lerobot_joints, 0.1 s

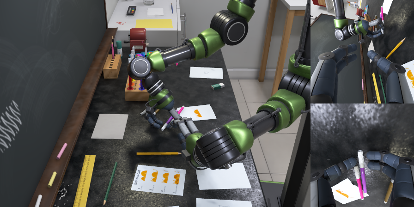R joints -29 24 57 34 -111 51, 447 61 0, -9 3 -100, 95 -31 -10, 19, tips 0 -20 130, 12 16 130, -12 17 129. L joints 49 -12 106 40 -109 -100, 376 262 143, 46 -87 -15, -13 10 -99, 22, tips 0 20 146, 12 -19 147, -12 -18 146. Torso joints 643. Base. Camera 326 1044 734, 13 -83 -54, -99 -14 -2
{"right_j1.pos": -29.1, "right_j2.pos": 24.1, "right_j3.pos": 56.6, "right_j4.pos": 34.2, "right_j5.pos": -111.2, "right_j6.pos": 50.8, "right_grip.pos": 15, "right_thumb_x.pos": 0.0, "right_thumb_y.pos": -19.7, "right_thumb_z.pos": 129.9, "right_index_x.pos": 11.5, "right_index_y.pos": 16.5, "right_index_z.pos": 129.5, "right_middle_x.pos": -11.5, "right_middle_y.pos": 17.0, "right_middle_z.pos": 129.4, "left_j1.pos": 48.7, "left_j2.pos": -11.7, "left_j3.pos": 105.7, "left_j4.pos": 39.6, "left_j5.pos": -109.2, "left_j6.pos": -100.3, "left_grip.pos": 17, "left_thumb_x.pos": 0.0, "left_thumb_y.pos": 20.1, "left_thumb_z.pos": 145.5, "left_index_x.pos": 11.5, "left_index_y.pos": -19.1, "left_index_z.pos": 146.9, "left_middle_x.pos": -11.5, "left_middle_y.pos": -18.5, "left_middle_z.pos": 146.3, "t1.pos": 643.4, "forward.pos": 0.0, "left.pos": 0.0, "turn_left.pos": 0.0}

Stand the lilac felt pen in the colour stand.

{"right_j1.pos": -29.1, "right_j2.pos": 24.3, "right_j3.pos": 55.7, "right_j4.pos": 34.2, "right_j5.pos": -110.8, "right_j6.pos": 50.5, "right_grip.pos": 12, "right_thumb_x.pos": 0.0, "right_thumb_y.pos": -13.7, "right_thumb_z.pos": 128.9, "right_index_x.pos": 11.5, "right_index_y.pos": 13.5, "right_index_z.pos": 130.4, "right_middle_x.pos": -11.5, "right_middle_y.pos": 14.1, "right_middle_z.pos": 130.4, "left_j1.pos": 48.7, "left_j2.pos": -11.6, "left_j3.pos": 105.7, "left_j4.pos": 39.6, "left_j5.pos": -109.2, "left_j6.pos": -100.2, "left_grip.pos": 17, "left_thumb_x.pos": 0.0, "left_thumb_y.pos": 19.4, "left_thumb_z.pos": 145.6, "left_index_x.pos": 11.5, "left_index_y.pos": -18.9, "left_index_z.pos": 147.0, "left_middle_x.pos": -11.5, "left_middle_y.pos": -18.6, "left_middle_z.pos": 146.3, "t1.pos": 643.1, "forward.pos": 0.0, "left.pos": 0.1, "turn_left.pos": 0.0}
